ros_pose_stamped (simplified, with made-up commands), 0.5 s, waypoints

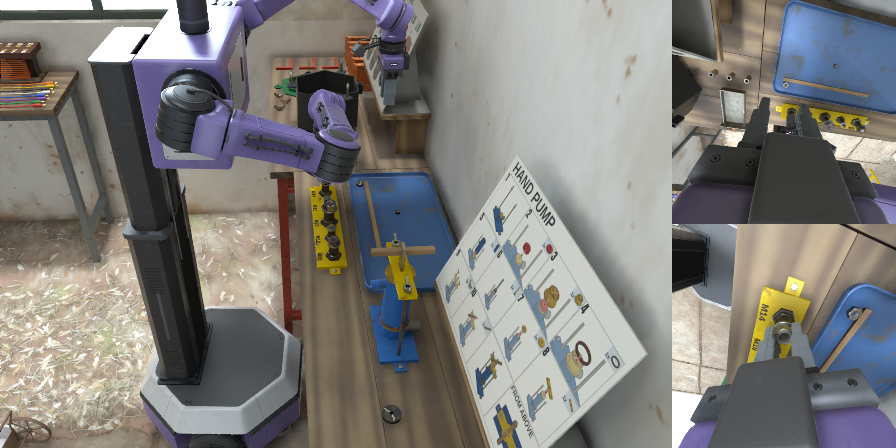R 327 113 64, 0 0 -100, 84 55 0, 21. L 486 187 270, 0 0 -100, 9 -100 0, 36. Base. Camera 339 -1198 931, 1 79 -62, 100 0 2
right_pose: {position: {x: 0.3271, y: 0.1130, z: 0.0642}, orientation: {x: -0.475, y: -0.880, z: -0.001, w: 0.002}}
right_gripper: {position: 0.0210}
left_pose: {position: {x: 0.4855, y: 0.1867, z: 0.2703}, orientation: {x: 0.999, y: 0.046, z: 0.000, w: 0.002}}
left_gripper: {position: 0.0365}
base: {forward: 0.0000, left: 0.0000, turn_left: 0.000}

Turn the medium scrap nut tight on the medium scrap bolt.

right_pose: {position: {x: 0.3272, y: 0.1131, z: 0.0638}, orientation: {x: -0.914, y: -0.406, z: 0.001, w: 0.001}}
right_gripper: {position: 0.0000}
left_pose: {position: {x: 0.4858, y: 0.1866, z: 0.2698}, orientation: {x: 0.999, y: 0.043, z: 0.001, w: 0.001}}
base: {forward: 0.0001, left: 0.0000, turn_left: 0.000}
